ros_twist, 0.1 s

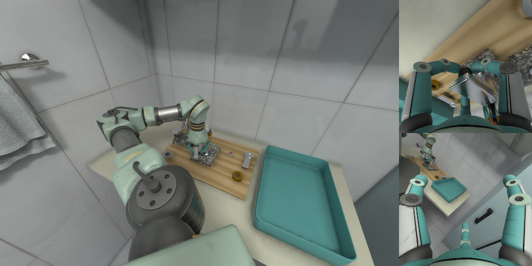R 301 -285 405, 34 94 -7, 94 -33 7, 142, tips 0 -82 147, 71 41 147, -71 41 147. L 188 569 99, 0 0 -100, -61 79 0, 21, tips 0 18 132, 15 -9 131, -16 -10 132. Base. Head 72 35. Camera 42 92 578, 25 77 -58, 95 -31 0

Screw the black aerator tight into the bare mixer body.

right_twist: {linear: {x: 0.000, y: 0.000, z: 0.000}, angular: {x: 0.00, y: 0.00, z: 0.00}}
right_gripper: {position: 0.142}
right_thumb: {thumb_x: 0.000, thumb_y: 0.000, thumb_z: 0.000}
right_index: {index_x: 0.000, index_y: 0.000, index_z: 0.000}
right_middle: {middle_x: 0.000, middle_y: 0.000, middle_z: 0.000}
left_twist: {linear: {x: 0.000, y: 0.000, z: 0.000}, angular: {x: 0.00, y: -0.01, z: 0.04}}
left_gripper: {position: 0.019}
left_thumb: {thumb_x: 0.000, thumb_y: 0.000, thumb_z: 0.000}
left_index: {index_x: 0.000, index_y: 0.000, index_z: 0.000}
left_middle: {middle_x: 0.000, middle_y: 0.000, middle_z: 0.000}
cmd_vel: {linear: {x: 0.000, y: 0.000}, angular: {z: 0.00}}
head: {pan: 0.00, tilt: 0.00}
